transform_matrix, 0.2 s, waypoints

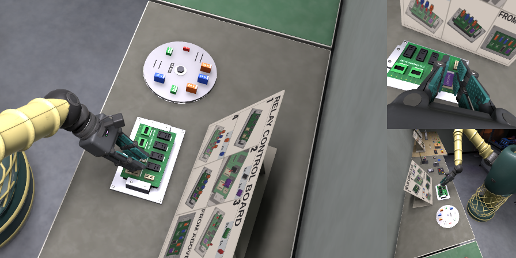R 715 -247 84, 71 -16 -68, -22 -98 0, 19. Camera 765 -838 1296, 6 49 -87, 100 2 8
matrix: 0.664 -0.220 0.715 0.715 -0.150 -0.976 -0.161 -0.247 0.733 0.000 -0.681 0.084; gripper: 0.019

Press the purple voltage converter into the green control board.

matrix: 0.659 -0.245 0.711 0.714 -0.161 -0.969 -0.185 -0.253 0.735 0.007 -0.678 0.081; gripper: 0.008
